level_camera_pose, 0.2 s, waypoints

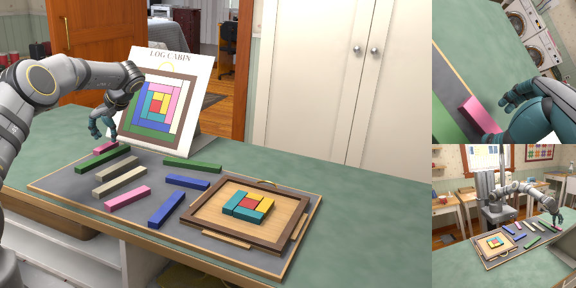R -294 413 983, 7 99 15, -91 0 42, 43, tips 13 12 104, 18 67 106, 3 67 105. Base. Camera 466, 1 39 92, 100 -4 0
R426603496507599515409500542043t500500500i500500500m500500500 B500500500

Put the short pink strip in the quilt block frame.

R426607496507599515409500542032t500506500i500495500m500495500
